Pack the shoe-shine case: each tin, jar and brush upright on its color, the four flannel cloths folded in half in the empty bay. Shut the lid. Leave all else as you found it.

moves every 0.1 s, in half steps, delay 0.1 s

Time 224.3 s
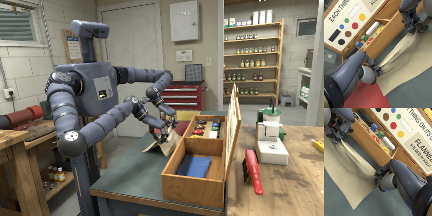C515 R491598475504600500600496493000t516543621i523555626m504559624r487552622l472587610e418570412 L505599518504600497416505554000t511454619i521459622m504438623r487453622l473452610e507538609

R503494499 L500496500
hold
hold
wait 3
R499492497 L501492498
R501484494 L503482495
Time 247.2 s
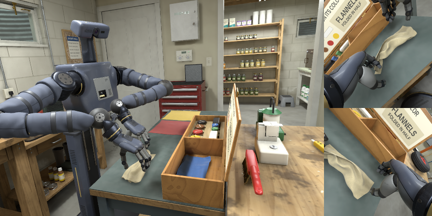C515 R469599420501600500600499493056t515511624i521582625m504582625r487583622l472585609e369544395 L464606472502600500415502553044t515488624i521440626m504418625r487417621l472415609e502546538

Li499510497
hold
hold
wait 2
L500496500
L500490500
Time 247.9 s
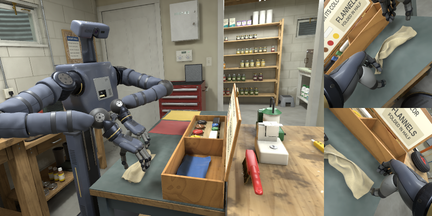C515 R469599420501600500600499493056t515511624i521582625m504582625r487583622l472585609e369544395 L464606472502600500415502553039t515488624i521450623m504418625r487417621l472415609e502546538

L503484499
L504480500
L503476499e506482501
L503476499e506480501
L501482498
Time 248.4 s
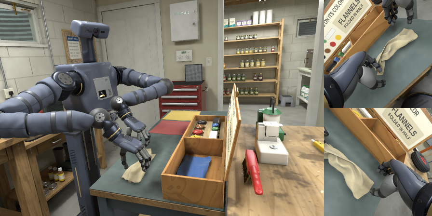C515 R469599420501600500600499493056t515511624i521582625m504582625r487583622l472585609e369544395 L464601472502600500415502553039t515488624i521450623m504418625r487417621l472415609e503544538

L501490498
L500494500
hold
hold
hold
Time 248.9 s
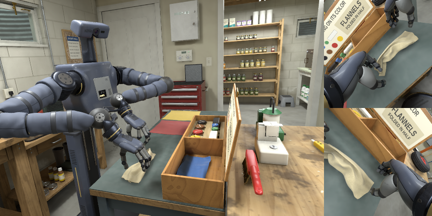C515 R469599420501600500600499493056t515511624i521582625m504582625r487583622l472585609e369543395 L465598472502600500415502553039t515488624i521450623m504418625r487417621l472415609e503542538

Rt500510500i500492500m500491500r500492500l500491500 L505502498498500499500t500491500i500486502m500509500r500508500l500507500
Rt500514500i500488500m500488500r500488500l500488500 L511502497t500487500m500512500r500512500l500511500
R503500499499500497500i500488500m500488500r500488500l500488500 L519502494498500499500t500487500m500512500r500512500l500510500
R504502500t500510500i500489500m500489500r500489500l501490500 L525502491497500496500m500507500r500511500l500510500
R503502499499500497500t500504500i500494500m500495500r500494500l501495500 L532504487497500494500t500493498i500503499m500501499l500508500
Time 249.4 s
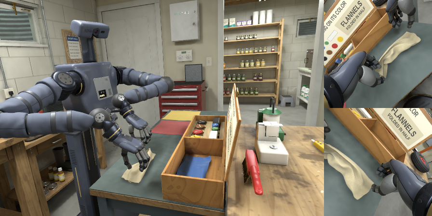C515 R470599420503600499600497493029t515525624i521569626m504569626r487569622l472571609e369544395 L469599470503600498416504553027t515475625i521436625m504431625r487431621l472427610e504542540

R503502499500500496500i500496500m500496500r500496500l500496500 L537504486497500494500t500498500i500500501m500503500r500502500l500501500
R504502500500500496500t500503500l500498500 L539506487496500495500t500494499i500502500m500502500r500502500l500503500
R504504500498502495500t500503499i500496499m500498499 L539506487494500494500t501484496i500506498m500506499r500501500e508488511
R507506499499502493500t500502500i500499500m500499500 L539506487495500493500t500499500i501500500m500501500e505490507
R507508499498500490500t500503499i500498499m500498499 L537508486495500493500t500493498i500503499m500503499
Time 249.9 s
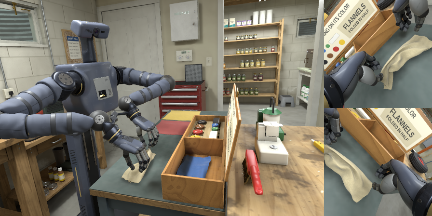C515 R471600420508600499599492492019t515529624i521563625m504564625r488565622l472567609e368544395 L480600466509599494416511553009t516463622i521441624m504436625r487435621l472433610e506540543

R507518499498500490500t501508498i500496499m500497499 L528520490t499508503i500494502m500500501
R504530500500500491500t500500501i500501500m500501500 L520530493497500496500i500496501
R504532500 L509532496
R503530499m500502501 L500528500
R500524500 L497522501t500501500
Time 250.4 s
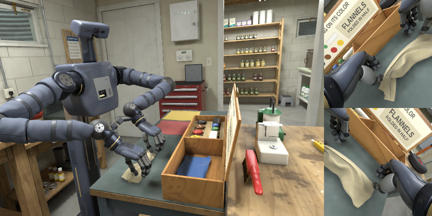C515 R473606419514599499599486492019t515530624i521563625m504564625r488565622l472567609e367546396 L484607464512599492416514553019t515470625i521436626m504436626r487435621l472433610e506543544

R497516501 L497514501
hold
L500502500
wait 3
R500500500
R502502501
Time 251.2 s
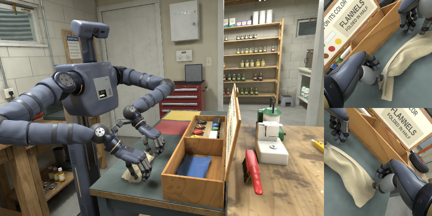C515 R473609419514599499599486492020t515529625i521564625m504564625r488565622l472567609e368548396 L484609464512599492416514553020t515471625i521436626m504436626r487435621l472433610e505545544

R502504501 L500502500
R500506500 L500504500
R500506500
R502506501 L502502501
hold
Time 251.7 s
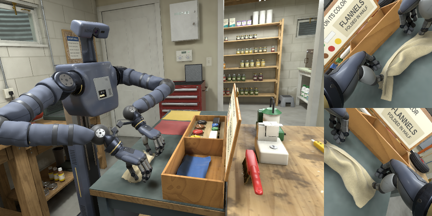C515 R473610419514599499599486492020t515529625i521564625m504564625r488565622l472567609e368548396 L484610464512599492416514553020t515471625i521436626m504436626r487435621l472433610e505546544

R500506500t500500499 L502504501
hold
hold
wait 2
R503504499t500500501 L503504499
R505504498 L505504498
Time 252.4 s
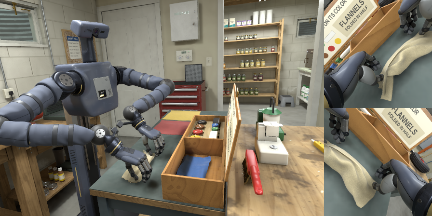C515 R473610419514599499599486492020t515529624i521564625m504564625r488565622l472567609e368549396 L484610464512599492416514553020t515470625i521436626m504436626r487435621l472433610e505546544

R508506498 L508504498
R509506496 L514504496
R512506495 L517502493
R517506493 L522502493t500500499
R518506492t500504499 L523504492
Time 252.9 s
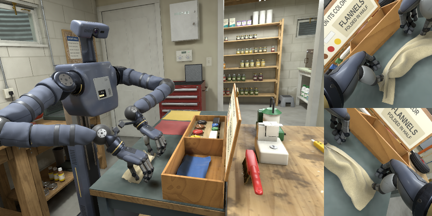C515 R475610419513599499599487492023t515526625i521564625m504564625r488565622l472567609e369550396 L486610463512599492416514553021t515472625i521436626m504436626r487435621l472433610e506546544

R518506492t499506499 L523502492t500499499
R517504493t499507499 L523502492t500499500
R517504493t499507499 L523500492t500498500
R519502494t499507498 L520502493t500499500
R519502494 L519502494
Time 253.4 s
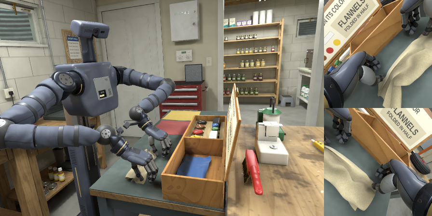C515 R479610418513599499599487492021t515528625i521564625m504564625r488565622l472567609e372552396 L492610461512599492416514553020t515471624i521436626m504436626r487435621l472433610e506545546

R517502493 L521504495
R514502494 L520504493
R514502496t499500500 L517504493
R514504496t500499501 L516504495t500499501
R511508497t500499501 L514504496
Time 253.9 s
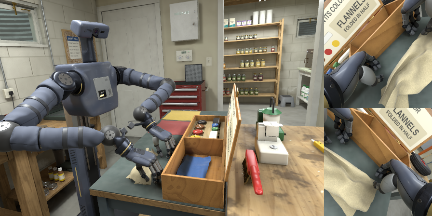C515 R483611416514599499599486492017t515532624i521564625m504564625r488565622l472567609e376555397 L497611460512599492416514553022t515472624i521436626m504436626r487435621l472433610e507545547

R509510496t500499500 L513504498
R506512497
Lt499497499
R504512497
Rt499502500 Lt499496499
hold
